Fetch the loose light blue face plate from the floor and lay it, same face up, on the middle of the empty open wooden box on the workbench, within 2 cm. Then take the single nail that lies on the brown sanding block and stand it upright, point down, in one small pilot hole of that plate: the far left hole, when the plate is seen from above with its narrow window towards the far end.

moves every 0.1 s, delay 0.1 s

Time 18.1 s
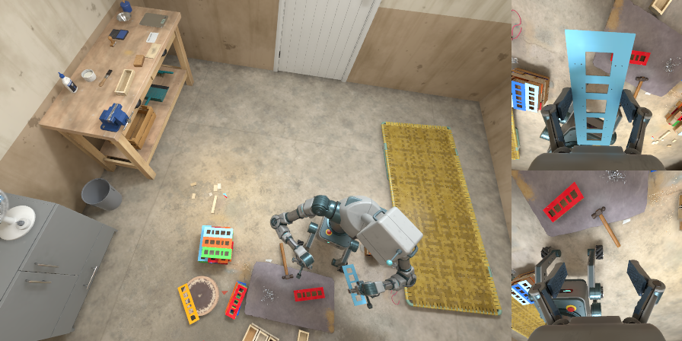C565 R580948286499600498409500540096e544924351 L666948248499600498402499481079e739925266

R500478501e503477501 L501478500e499478504
R501478501e503477500 L501479501e499478504
R501479501e503477500 L500478501e499478503
R500479500e503477501 L500478501e499478503
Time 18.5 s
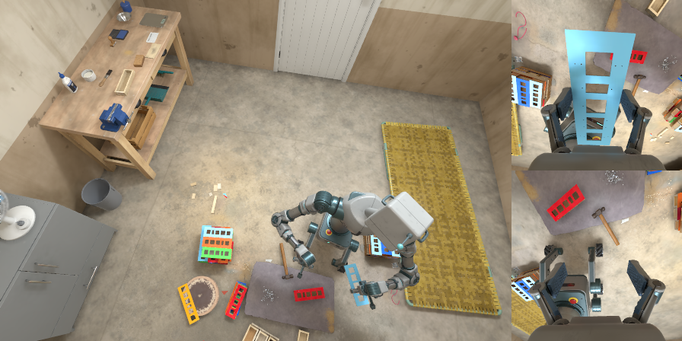C565 R580939286499600498409500540096e545914352 L666939248499600499402499481079e738915268

R500477500e503477500 L500478500e499478503
R500477501e503477500 L500477500e499478503
R500479501e503477501 L500479501e499478504
R500478501e503477501 L501478501e499478504
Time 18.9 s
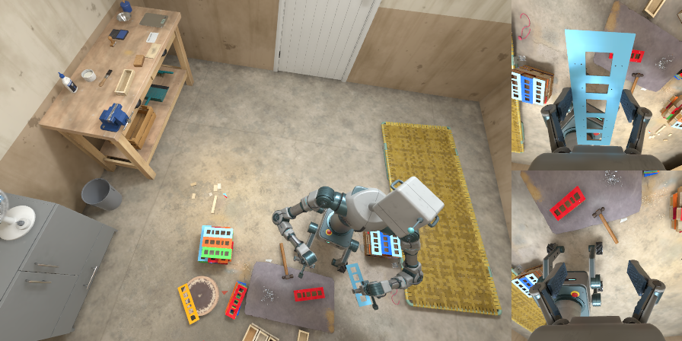C565 R580930286499600498409500540096e546903353 L666930248499600499402499481079e738905269

R500478501e502477501 L501478501e499478503
R501479501e502478501 L500479501e499478503
R500480500500500501500e503478501 L500480500e499478503
R500478500e503477500 L501478500e499478503
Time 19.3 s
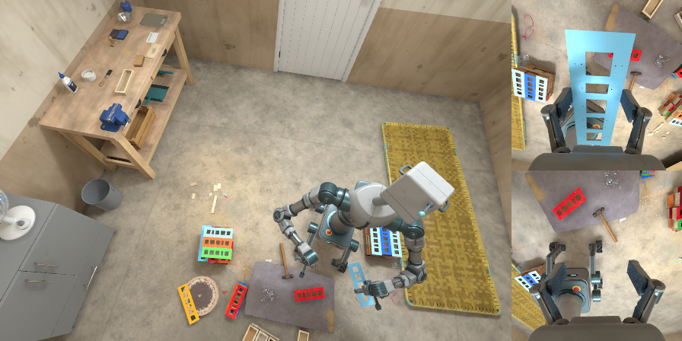C565 R580921286499600498409500540096e547893354 L666921248499600499402499481079e738895271

R501478501e503477501 L501478501e499478503
R501478502e503477501 L500477502e499478503
R501478501e502477501 L500478501e498478503
R501479501e503478501 L500479501e499478503
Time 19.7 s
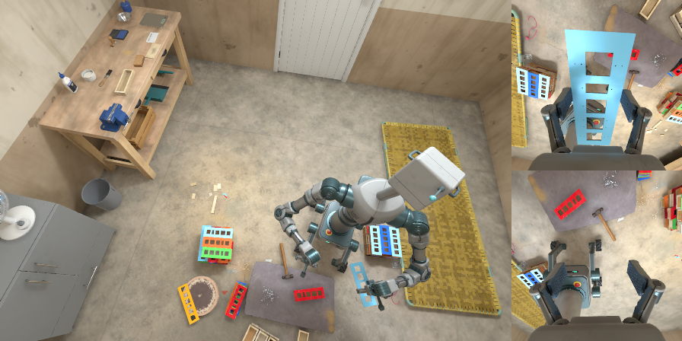C565 R580912286498600498408499540096e548883355 L666912248499600498402499481079e738885273

R500478501e503478501 L501478501e499478502
R500478500e502478500 L501478501e498479502
R500479500e502479500 L500479501e498480502
R500480501e503480500 L500481501e498480502
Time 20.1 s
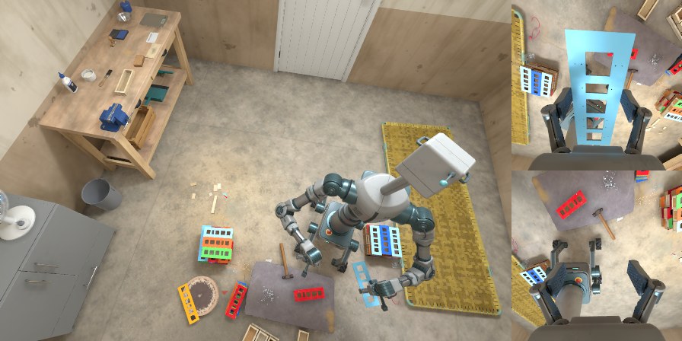C565 R580903286498600498408499540096e549874356 L667903248499600499402499481079e738876274

R500481501e503479501 L500481501e498480502
R501480501500500499500e502479500 L501479501e498479502
R501479501e502479500 L501479501e498480502
R500479501500500500500e502479499 L501479501e498480502
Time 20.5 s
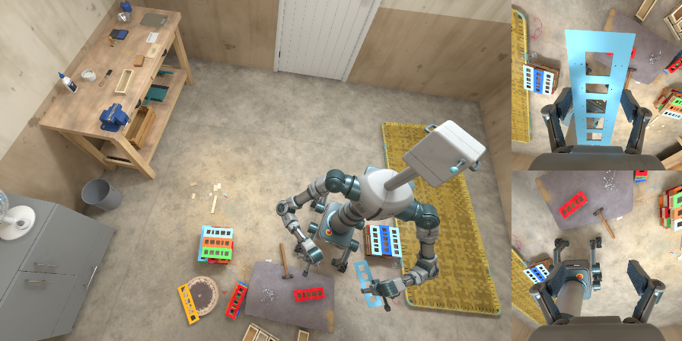C565 R580895286499600498408500540096e550864357 L667895248499600499402499481079e738867275

R500479501e502479499 L501479501501500500500e497480501
R500481501e503480500 L501481501e498480502
R501480501e503480500 L500480501e498480502
R501479501e502479499 L500479501e498480502
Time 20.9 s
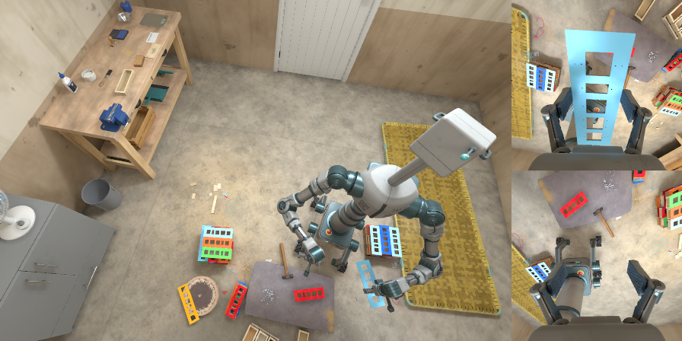C565 R580886286499600499408500540096e550855357 L667886248499600500402499481079e737858276

R500479501501500500500e502479499 L501479501e498480501
R500480501e502480499 L501479501e498480502
R501479501e502480500 L500479501e497480502
R501478501e502480500 L500479501e497480501
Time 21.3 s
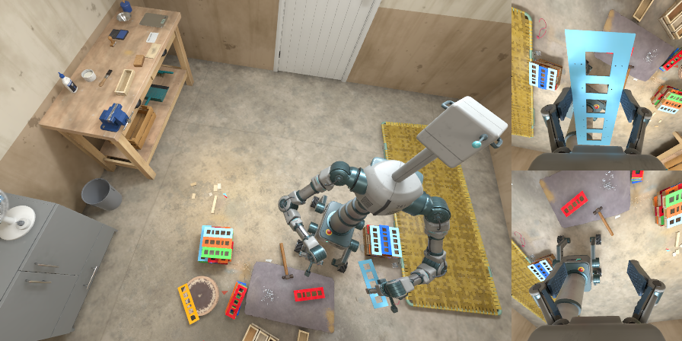C565 R580878287499600500409499540096e551846357 L667878248499600500402499481079e737849277

R501479501e502480500 L500479501e497481501
R501481501e502481500 L501480501e497481502
R500483501e503481501 L501482501e498481502
R500485501e503482502 L501485501e498482503
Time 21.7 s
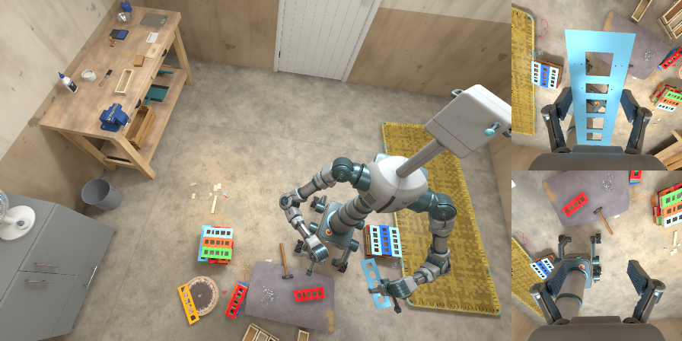C565 R580870287499600500408499540096e552838358 L667869249499600500402499481079e737841279

R501488501e502487501 L501489501e497488503
R501491501e502493499 L500492501500500500500e497494501
Re501497499 L500494500e497497500
L500496500
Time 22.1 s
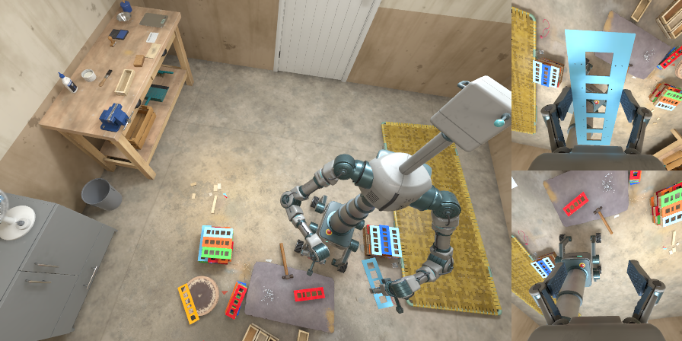C565 R580867287499600500408499540096e553834358 L667866249500600500402500481079e736837280

hold
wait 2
R500497501
R500494501 L501495501
R500489501e503493499 L501489501e496494502
